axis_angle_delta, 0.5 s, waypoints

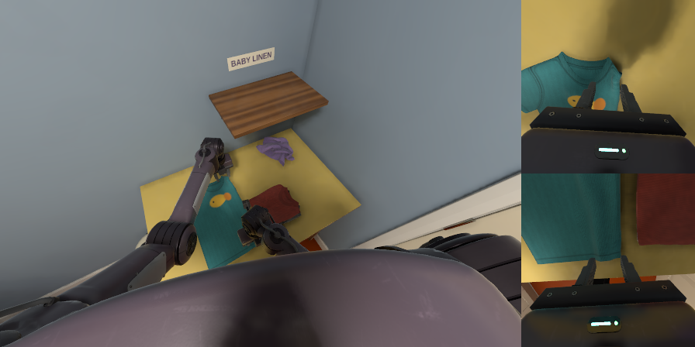R 285 -19 67, -2 5 -100, 28 -96 -5, 45. L 595 82 66, -1 0 -100, 29 -96 0, 45. Base. Camera 125 -14 766, 54 -10 -83, -18 -98 0

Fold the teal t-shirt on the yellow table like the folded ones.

right position: -3.5 12.5 -1.0; rotation: -0.93 -0.36 -0.02 3.5
left position: -3.8 12.2 -1.0; gripper: 4.4
base: 0.0 0.0 0.0
